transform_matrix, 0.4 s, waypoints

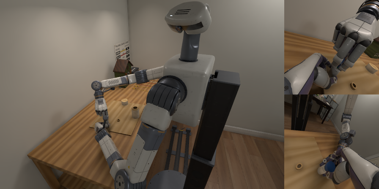R 537 85 98, 0 0 -100, -77 64 0, 29, tips 15 26 124, 23 69 125, 5 70 125, -10 42 56, -22 42 51. L 535 91 36, 15 -85 -50, -98 -17 1, 14, tips 15 -27 124, 15 -67 125, 7 -45 63, -10 -42 56, -22 -42 51. Base. Camera -70 616 711, 43 -75 -50, -87 -49 -1
right matrix: -0.643 -0.766 -0.001 0.537 -0.766 0.643 0.004 0.085 -0.002 0.003 -1.000 0.098; gripper: 0.029; thumb: 0.015 0.026 0.124; index: 0.023 0.069 0.125; middle: 0.005 0.070 0.125; ring: -0.010 0.042 0.056; little: -0.022 0.042 0.051
left matrix: 0.093 -0.985 0.148 0.535 -0.493 -0.174 -0.853 0.091 0.865 0.006 -0.501 0.036; gripper: 0.014; thumb: 0.015 -0.027 0.124; index: 0.015 -0.067 0.125; middle: 0.007 -0.045 0.063; ring: -0.010 -0.042 0.056; little: -0.022 -0.042 0.051
base: 0.000 0.000 0.000

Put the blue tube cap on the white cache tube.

right matrix: -0.643 -0.766 0.001 0.537 -0.766 0.643 -0.005 0.084 0.003 -0.004 -1.000 0.092; gripper: 0.014; thumb: 0.018 0.053 0.114; index: 0.022 0.054 0.121; middle: 0.006 0.056 0.120; little: -0.021 0.042 0.051
left matrix: 0.093 -0.985 0.148 0.534 -0.493 -0.174 -0.853 0.091 0.865 0.006 -0.501 0.036; gripper: 0.000; thumb: 0.017 -0.050 0.116; index: 0.018 -0.044 0.117
